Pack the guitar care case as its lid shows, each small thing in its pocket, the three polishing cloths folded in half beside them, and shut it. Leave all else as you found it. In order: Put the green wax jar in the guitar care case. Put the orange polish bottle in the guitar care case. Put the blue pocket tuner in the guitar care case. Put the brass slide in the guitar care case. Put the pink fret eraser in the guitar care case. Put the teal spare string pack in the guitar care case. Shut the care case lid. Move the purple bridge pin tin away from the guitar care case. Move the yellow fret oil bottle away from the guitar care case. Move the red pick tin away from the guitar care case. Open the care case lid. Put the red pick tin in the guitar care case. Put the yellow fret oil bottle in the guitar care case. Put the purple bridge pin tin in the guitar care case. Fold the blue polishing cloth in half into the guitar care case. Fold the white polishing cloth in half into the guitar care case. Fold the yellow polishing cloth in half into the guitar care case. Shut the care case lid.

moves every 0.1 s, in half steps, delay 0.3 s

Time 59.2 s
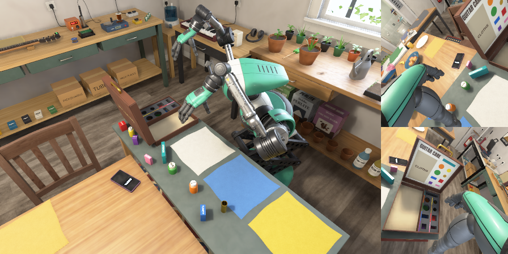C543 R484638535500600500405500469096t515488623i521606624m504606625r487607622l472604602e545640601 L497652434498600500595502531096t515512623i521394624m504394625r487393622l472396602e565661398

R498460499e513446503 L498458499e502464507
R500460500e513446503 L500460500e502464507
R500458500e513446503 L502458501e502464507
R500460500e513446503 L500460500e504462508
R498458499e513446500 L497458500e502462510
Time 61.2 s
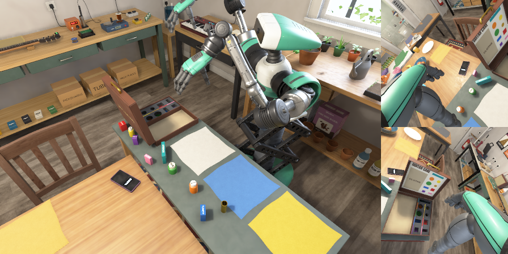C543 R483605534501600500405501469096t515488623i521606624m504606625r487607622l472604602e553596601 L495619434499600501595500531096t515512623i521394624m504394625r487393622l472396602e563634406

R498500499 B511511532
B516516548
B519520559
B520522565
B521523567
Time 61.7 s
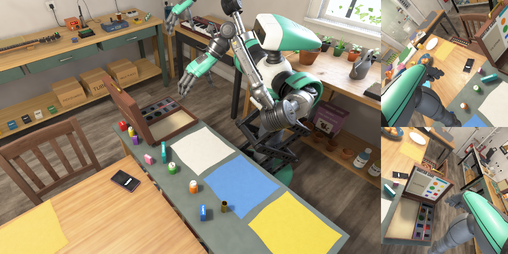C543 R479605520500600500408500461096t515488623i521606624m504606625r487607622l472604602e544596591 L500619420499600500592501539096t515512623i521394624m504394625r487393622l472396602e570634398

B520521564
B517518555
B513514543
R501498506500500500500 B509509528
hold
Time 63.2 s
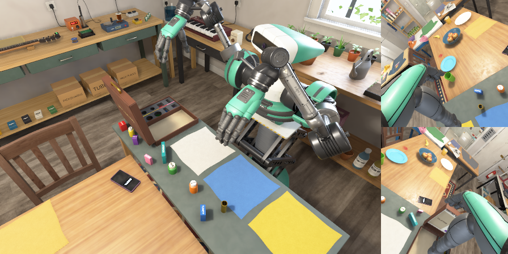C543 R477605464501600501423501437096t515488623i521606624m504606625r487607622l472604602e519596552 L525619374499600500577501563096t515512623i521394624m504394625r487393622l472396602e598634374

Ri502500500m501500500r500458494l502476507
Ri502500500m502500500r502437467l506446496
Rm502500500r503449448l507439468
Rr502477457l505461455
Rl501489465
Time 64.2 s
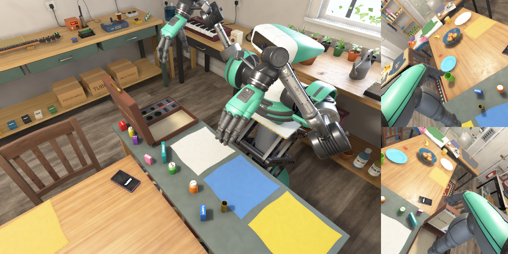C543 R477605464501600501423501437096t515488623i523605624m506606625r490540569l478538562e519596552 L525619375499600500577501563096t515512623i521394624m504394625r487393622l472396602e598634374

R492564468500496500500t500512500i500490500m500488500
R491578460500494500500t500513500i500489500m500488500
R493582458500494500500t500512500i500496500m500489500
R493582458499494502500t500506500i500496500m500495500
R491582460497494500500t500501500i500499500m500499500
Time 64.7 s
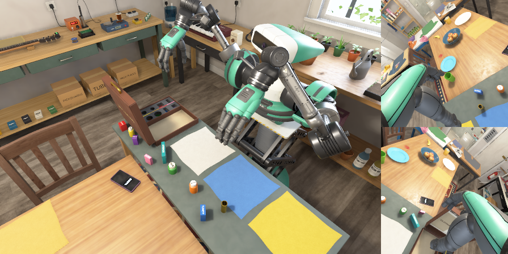C543 R476618458501600501424501435067t515505624i524586626m506589625r490540566l478539559e513599552 L525619375499600500577501563096t515512623i521394624m504394625r487393622l472396602e598634374

R491582460t500509499i500493499m500496499r500500498l501501499
R491582460500496500500t500501500i500498500m500498500r500500499l501500500
R491582460500494500500t500510499i500495499m500494499r500500499e466522475
R493580458499494502500t500497500i500502500m500501500r500500501l500500501e463526476
R491582460499494502500e463528473
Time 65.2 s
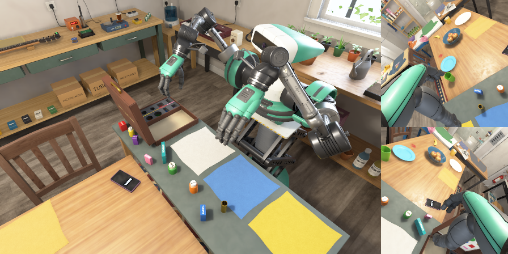C543 R474640447500600501427501431049t515515624i524579625m506581625r490540565l479539559e508601547 L525619375499600500577501563096t515512623i521394624m504394625r487393622l472396602e598634374

R491580460e465526470
R493582461498496499500e462534467
R491580460498494499500e465534464
R491582460499494502500e465538464
R490582461499496502500e465544464
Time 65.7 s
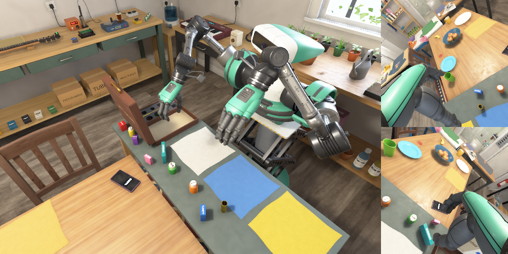C543 R472663436500600501431501428053t515513624i524581625m506582625r490540566l479539560e498609539 L525619375499600500577501563096t515512623i521394624m504394625r487393622l472396602e598634374

R491584467e465550467
R490584471497498500500e472544467
R490586474e482532465
R489588478500498500500e486528466
R490582484e488528467
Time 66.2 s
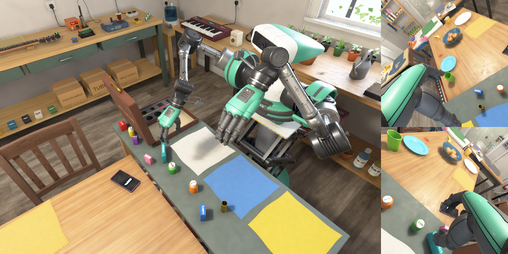C543 R470683427500600500433501425053t515513624i524581625m506582625r490540566l479539560e490618531 L525619375499600500577501563096t515512623i521394624m504394625r487393622l472396602e598634374

R490574487e490526471
R493556489e492522478
R495536493
R498518499
hold
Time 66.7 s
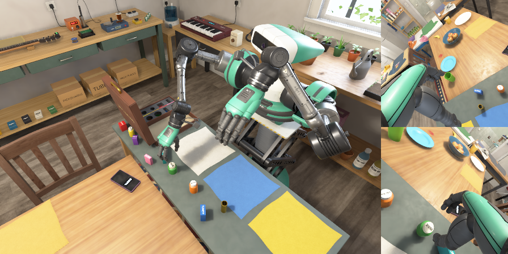C543 R467707422501600500434501424053t515513624i524581625m506582625r490540566l479539560e486628521 L525619375499600500577501563096t515512623i521394624m504394625r487393622l472396602e598634374

R500500500
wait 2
R502502501
R502510501
R502524504
R503536505
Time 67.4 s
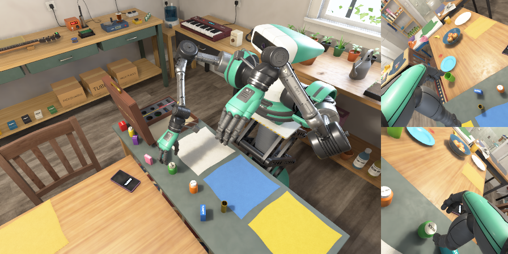C543 R466709421500600500434500425053t515513624i524581625m506582625r490540566l479539560e486629520 L525619375499600500577501563096t515512623i521394624m504394625r487393622l472396602e598634374

R503544505
R503548505
R502546504499500502500
R500540503
R500530500
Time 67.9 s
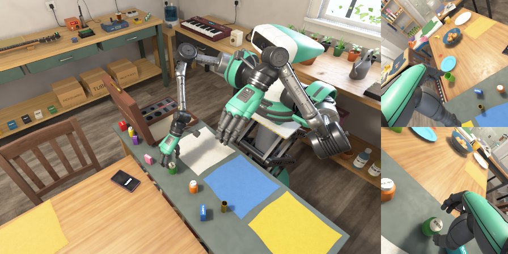C543 R467719423500600500434500425053t515513624i524581625m506582625r490540566l479539560e485632518 L525619375499600500577501563096t515512623i521394624m504394625r487393622l472396602e598634374

R500520500
R500508500
hold
hold
Rt500504500i500497500m500497500
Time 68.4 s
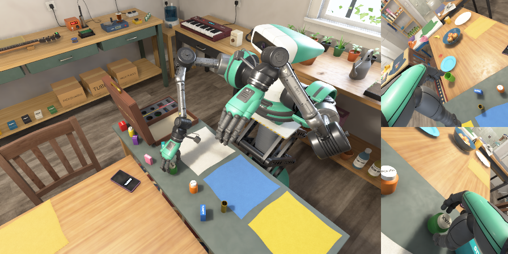C543 R467726423500600500434500424053t515513624i524581625m506582625r490540566l479539560e484636516 L525619375499600500577501563096t515512623i521394624m504394625r487393622l472396602e598634374

R500500500t500506500i500495500m500496500
Ri500495500m500496500
Rt500504500i500495500m500496500
Rt500503500i500496500m500496500
Rt500503500i500496500m500496500
Rt500503500i500496500m500496500
Rt500498500i500496500m500501500
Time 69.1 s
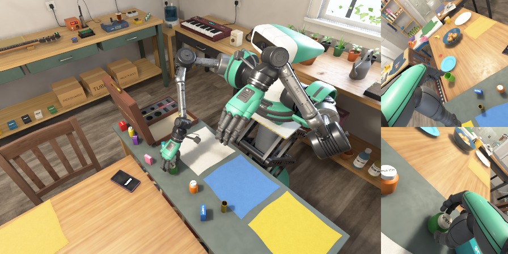C543 R467726423500600500434500425042t515519624i524575625m506576625r490540566l479539560e484636516 L525619375499600500577501563096t515512623i521394624m504394625r487393622l472396602e598634374

Rt500503500i500499500m500499500
Rt501509498i499498499m500497499r500500497l500500498
Rt501516497i499496499m500494498l501500497
Ri499494499r500500497
Ri499493499m500493499r500500497l501501497
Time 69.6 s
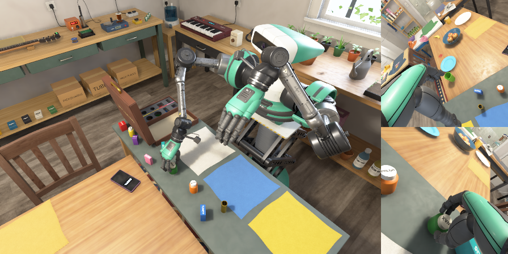C543 R467726423500600500434500425039t515519624i524572625m506574625r490540566l479539559e484636516 L525619375499600500577501563096t515512623i521394624m504394625r487393622l472396602e598634374

Rt500507499i500495499m500495499r500500497
Rt500505500i500497500m500497500r500500497l500500498
Rr500501498l500501498
hold
Rt500506499r500501500l500501500
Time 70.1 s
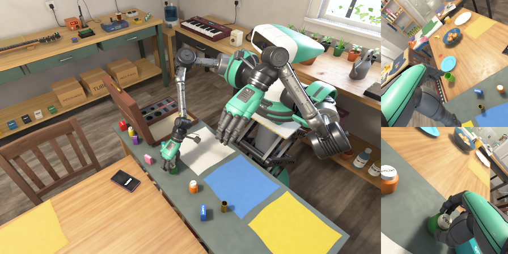C543 R467726423500600500434500425037t515521624i524572625m506574625r490540560l479540555e484636516 L525619375499600500577501563096t515512623i521394624m504394625r487393622l472396602e598634374

hold
Rt500504499i500498499m500497499
Rt500501500i500499500m500499500
Rt500499500i500501500m500501500l500500499
Rt500499500i500502500m500502500
Rt500498500i500502500m500502500
Rt500497500i500503500m500503500
Rt500496500i500505500m500504500r500499501l500500501
Rm500503500r500499503
Rm500501500r500498503l500500502
Rr500499503l501498503
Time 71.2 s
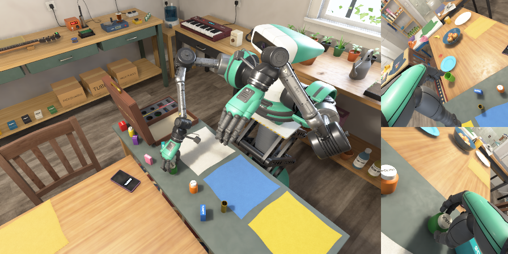C543 R467727423500600500434500425045t515517624i524576625m506578625r490541560l478541553e484636516 L525619375499600500577501563096t515512623i521394624m504394625r487393622l472396602e598634374

Rr500500502l501498504
Rr500500502
hold
Rr500501501l500500502
Rr500501501l500500501
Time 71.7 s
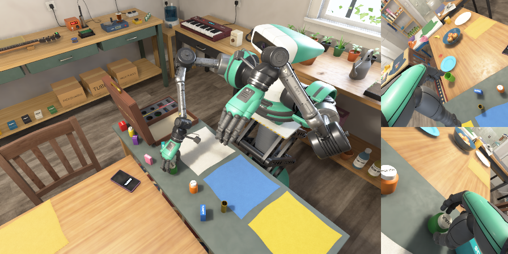C543 R467726423500600500434500425049t515515624i524579625m506579625r490539565l479539558e484636516 L525619375499600500577501563096t515512623i521394624m504394625r487393622l472396602e598634374

hold
R502502501
R500506503
R500508503
R502506501
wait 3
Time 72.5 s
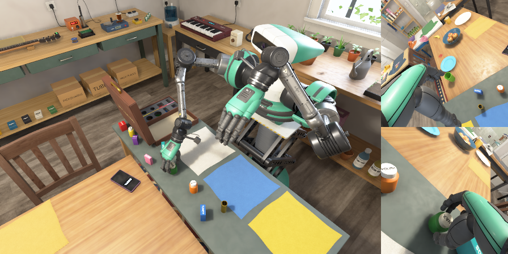C543 R467728423500600500434500425049t515515624i524579625m506579625r490540566l479539559e484637516 L525619375499600500577501563096t515512623i521394624m504394625r487393622l472396602e598634374

hold
Rt500503500i500496500m500497500
Rt500505500i500495500m500495500
Ri500495500m500495500
Rt500504500i500495500m501500500
Rt499500500i500495500m500501500
Ri500499500m500499500
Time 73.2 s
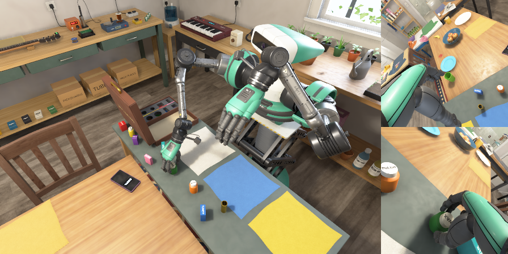C543 R468728423500600500434500425041t515519624i524574625m506576625r490540566l479539559e484637516 L525619375499600500577501563096t515512623i521394624m504394625r487393622l472396602e598634374

Rt501506499i499498499m500496499r500500499
Rt502512498i499496499m500493499r500500497l500500498
Rt502515497i499494499m500493498l501500497
Rt501512498m500494499r500500497
Rt500509499i499496499m500496499r500500497l501501497
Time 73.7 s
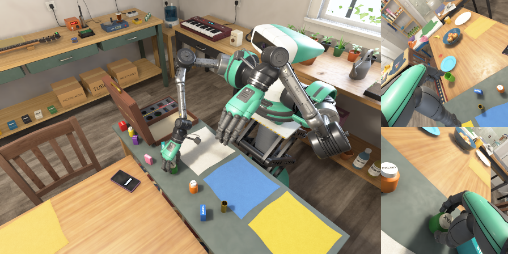C543 R468728423500600500434500425039t515520624i524572625m506575625r490540565l479539559e484637516 L525619375499600500577501563096t515512623i521394624m504394625r487393622l472396602e598634374

hold
Rr500500497l500500498
Rr500500497l500500498
hold
R500498500r500501497l500501498
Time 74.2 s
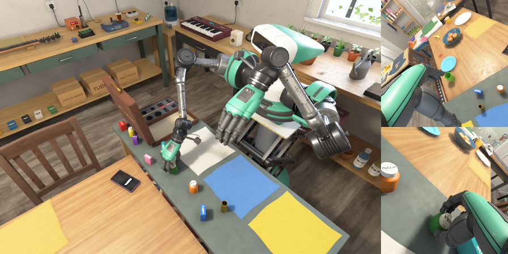C543 R468728423500600500434500425038t515520624i523572625m506575625r490540561l479540555e484637516 L525619375499600500577501563096t515512623i521394624m504394625r487393622l472396602e598634374

R500490500
R500480500
R502464501r499501499l500501499
R502448504
R501430508
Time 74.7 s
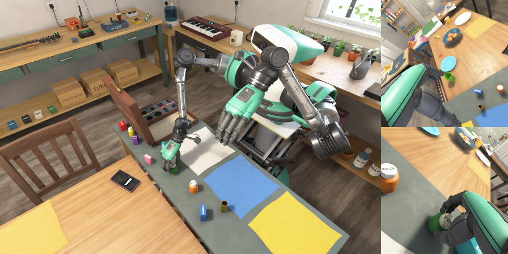C543 R467727423500600500434500425038t515520624i523572625m506575625r491541557l479540552e484636516 L525619375499600500577501563096t515512623i521394624m504394625r487393622l472396602e598634374

R502424517t500511498i500495499m500494498r500502499
R504436534501502498500t500513497i500494499
R504454552501504498500m500493498
R505470571500504500500e506496579
R505482583500504500500i499494499e507508593
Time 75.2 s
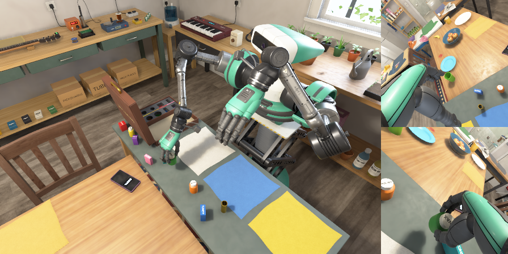C543 R468711426500600499434499425038t515520624i524572625m506574625r490543556l478541551e485629522 L525619375499600500577501563096t515512623i521394624m504394625r487393622l472396602e598634374

R507488590501506498500e512516594
R506490595503506500500
R503492595503506500500
R500494592
R491496591501504498500
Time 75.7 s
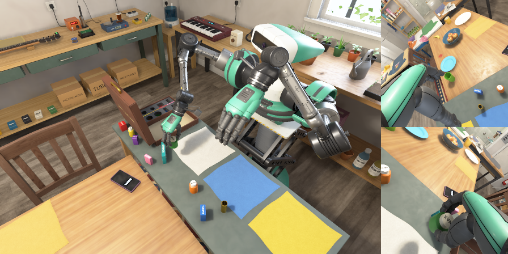C543 R469704446500600500431500428038t515521624i524572625m506574625r490543556l478541551e488629544 L525619375499600500577501563096t515512623i521394624m504394625r487393622l472396602e598634374

R481498590500506500500
R471502587
R462504585503504500500
R458504584503504500500
R457504586501504498500
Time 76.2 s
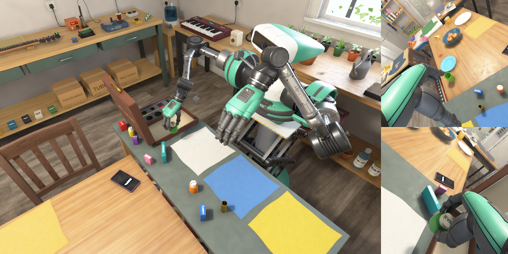C543 R466703473500600499427499431038t515521624i524572625m506574625r490543556l478541551e499648574 L525619375499600500577501563096t515512623i521394624m504394625r487393622l472396602e598634374

R455504585501504498500
R455504585503504500500e545560521
R455504585502504501500e543542519
R456506583502504501500e537538512
R458506581501504498500e531530509
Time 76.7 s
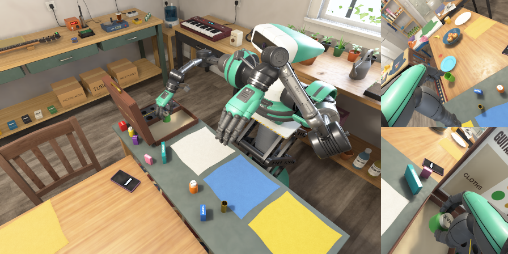C543 R454704495501600500425500434037t515521624i524572625m506574625r490543556l478541551e513671585 L525619375499600500577501563096t515512623i521394624m504394625r487393622l472396602e598634374

R457508579500504500500
R460518573
R464528564502502501500
R472534547
R479536532
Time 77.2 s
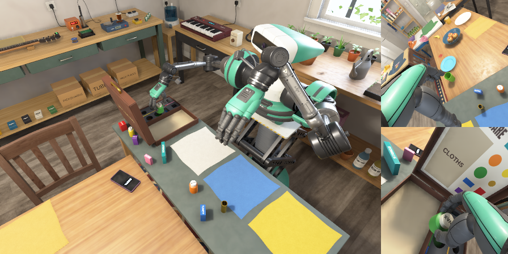C543 R442707517500600499423500436037t515521624i524572625m506574625r490543556l478541551e521679587 L525619375499600500577501563096t515512623i521394624m504394625r487393622l472396602e598634374

R487526520
R492516509t502513497m499493498
R497506503
hold
R500498500500502500500
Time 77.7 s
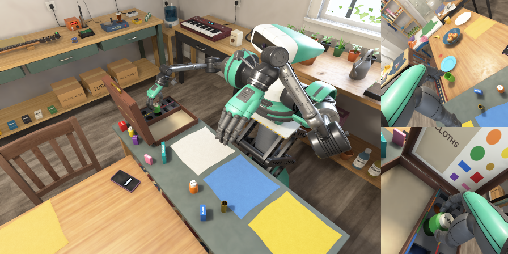C543 R437714525500600500423500436037t515521624i524572625m506574625r490543556l478541551e523681587 L525619375499600500577501563096t515512623i521394624m504394625r487393622l472396602e598634374

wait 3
Rt500513498
R503498500
hold
R500498500
R500498500
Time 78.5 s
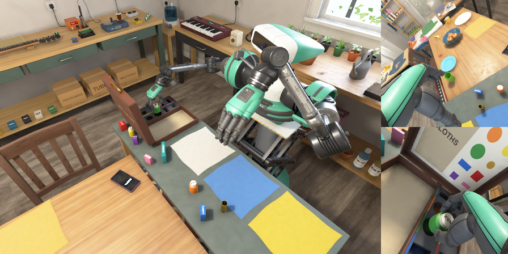C543 R437715525500600500422500437037t516521624i524572625m506574625r490543556l478541551e523681587 L525619375499600500577501563096t515512623i521394624m504394625r487393622l472396602e598634374

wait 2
R501502498
R503506500
R503510500
R502510501t499513497
R502510501
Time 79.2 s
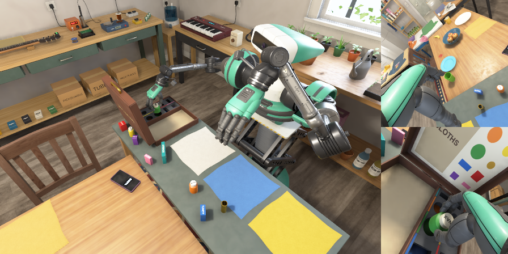C543 R437715525500600500422500437037t516521624i524572625m506574625r490543556l478541551e524682587 L525619375499600500577501563096t515512623i521394624m504394625r487393622l472396602e598634374

R503510500
R501510498
R500510500
R500510500
R500510500
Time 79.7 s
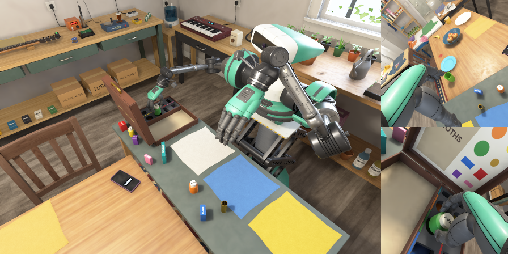C543 R438719525500600500422500437037t514521624i524572625m506574625r490543556l478541551e525683587 L525619375499600500577501563096t515512623i521394624m504394625r487393622l472396602e598634374

R500510500
R500510500
R499514502e500494503
R499498502
hold
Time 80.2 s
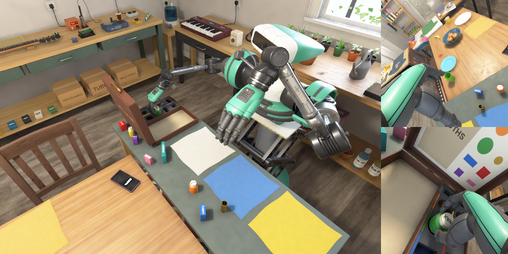C543 R438721524500600500422500437037t515521624i524572625m506574625r490543556l478541551e525683587 L526619375499600500577501563096t515512623i521394624m504394625r487393622l472396602e598634374

hold
hold
hold
hold
hold
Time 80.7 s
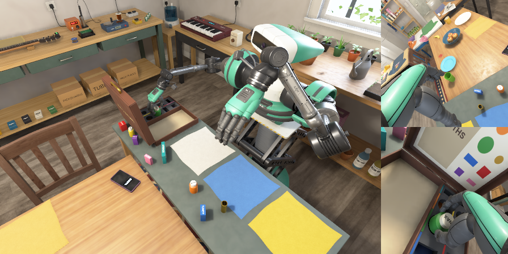C543 R437721525500600500422500437037t514521624i524572625m505574625r490543556l478541551e525682587 L525619375499600500577501563096t515512623i521394624m504394625r487393622l472396602e598634374

R502500501
R502502501
R500502500
R500502500
R500500500
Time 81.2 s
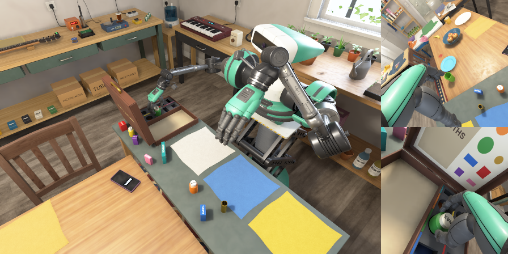C543 R438721525500600500422500437037t514521624i524572625m505574625r490543556l478541551e525682587 L525619375499600500577501563096t515512623i521394624m504394625r487393622l472396602e598634374

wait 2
R500500500
R500504500
R500508500
R500508500
R500508500
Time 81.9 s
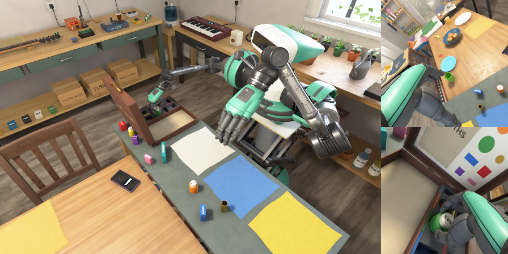C543 R438722525500600500422500437037t514521624i524572625m505574625r490543556l478541551e525682587 L525619375499600500577501563096t515512623i521394624m504394625r487393622l472396602e598634374

R500508500t501513498
R500508500
R500508500
R500508500
R500508500
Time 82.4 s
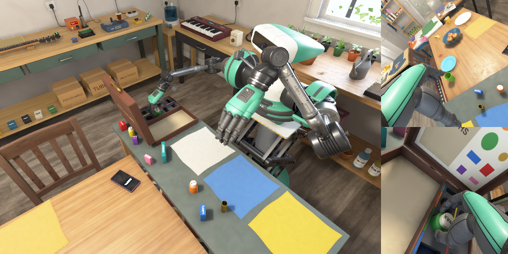C543 R437725525500600500422500437037t514520624i524572625m505574625r490543556l478541551e525683587 L525619375499600500577501563096t515512623i521394624m504394625r487393622l472396602e598634374

R500508500
R500510500
R500500500
hold
hold
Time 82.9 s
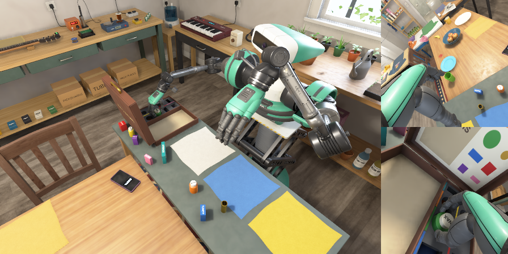C543 R437726525500600500422500437037t514520624i524572625m505574625r490543556l478541551e525683587 L526619375499600500577501563096t515512623i521394624m504394625r487393622l472396602e598634374

hold
hold
hold
Rt501507499i500497499m500497499
Rt500501500i500500501m500499500
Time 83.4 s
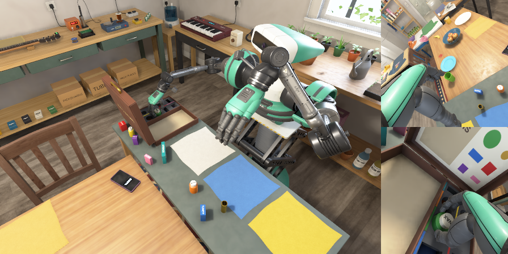C543 R437726525500600500422500437039t515520624i524572625m505575625r490543556l478541551e525683587 L525619375499600500577501563096t515512623i521394624m504394625r487393622l472396602e598634374

Rt500499500i500501500m500501500
Rt500498500i500502500m500502500
Rt500498500i500502500m500502500
Rt500497500i500503500m500503500
Rt500494500i500505500m500503500r500498504l500499502
Rt500494500i500505500r500499503l500498505
Rt501495500m501501500r500498507
Rr500499504
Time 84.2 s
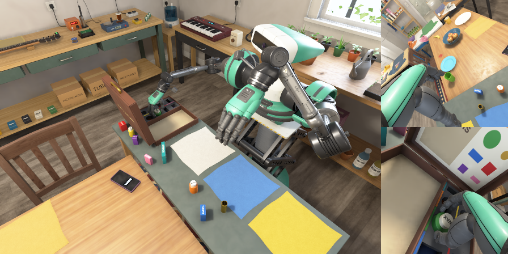C543 R437726525500600500422500437046t515516624i524576625m506578625r490543557l478541552e525683587 L525619375499600500577501563096t515512623i521394624m504394625r487393622l472396602e598634374

Rt501498500r500500504l501500502
Rm500501500r500500502
Rr500500502l500500502
Rt500500501r500500502l500500502
Rt500501500r500500502
Rt500501500r500499501
Rt500502500r500499501
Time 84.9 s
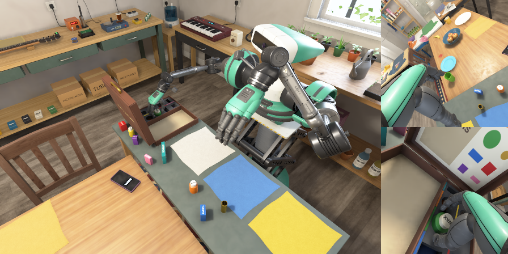C543 R437726525500600500422500437053t515512625i524579625m506580625r490541565l478539559e525683587 L525619375499600500577501563096t515512623i521394624m504394625r487393622l472396602e598634374

Re502520491
Re505542481
R502500501t499502500e507554472
Re507554469
Re505552465
Re503552461
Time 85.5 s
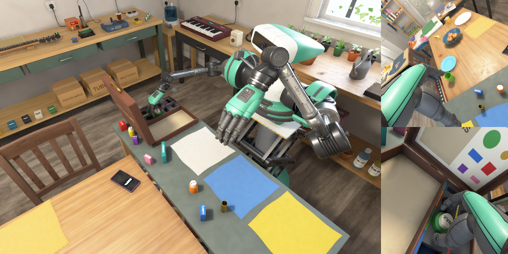C543 R437726525500600500422500437051t515513625i524579625m506580625r490540566l478539559e526687585 L525619375499600500577501563096t515512623i521394624m504394625r487393622l472396602e598634374

R500496500e501536470
R500488500e496512486
R500472500t501499500e491494498
R503454500e485486503
R505438494
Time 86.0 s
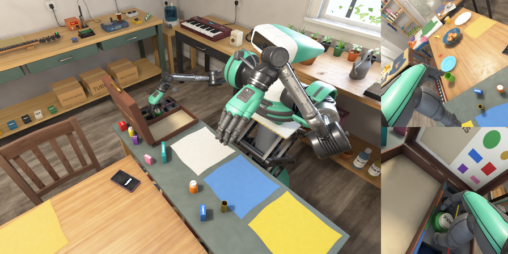C543 R437724525500600500422500437050t514514624i524579625m506580625r490540566l478539559e527700576 L525619375499600500577501563096t515512623i521394624m504394625r487393622l472396602e598634374

R508430486500498500500
R518434471500496500500
R526450454501494498500
R534466438500494500500
R543480427500492500500
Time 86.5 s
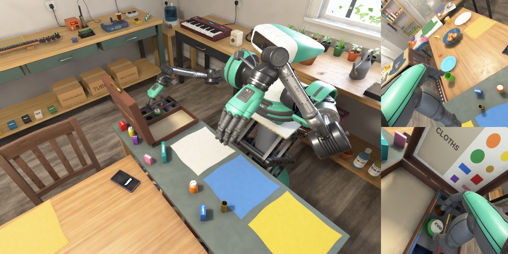C543 R440709521500600500423500436051t515514624i524579625m506580625r490540566l478539559e522696577 L525619375499600500577501563096t515512623i521394624m504394625r487393622l472396602e598634374

R548488418500492500500
R549490416498490499500
R549490416498490499500
R549490416500490500500
R548490415499492502500
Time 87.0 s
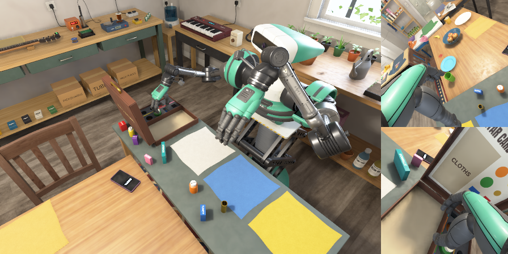C543 R450704504500600501427500431051t515513624i524579625m506580625r490540566l478539559e518693576 L525619375499600500577501563096t515512623i521394624m504394625r487393622l472396602e598634374

R549490414497492500500
R549492414498490499500
R546492414498490499500
R542494413497490500500e456514437
R538496408497488500500
